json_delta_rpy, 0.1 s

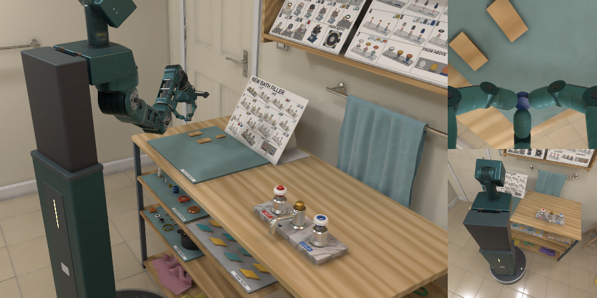R 597 272 123, 1 1 -100, -99 -15 -1, 14, tips 0 -15 136, 14 8 137, -13 7 137. Base. Camera -701 -1206 899, 65 63 -42, 70 -72 1

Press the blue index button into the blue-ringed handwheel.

{"arm": {"position": {"x": -3.4, "y": -23.1, "z": 0.5}, "rotation": {"roll": 0.0, "pitch": 0.0, "yaw": -1.8}, "grip": 0.00}}
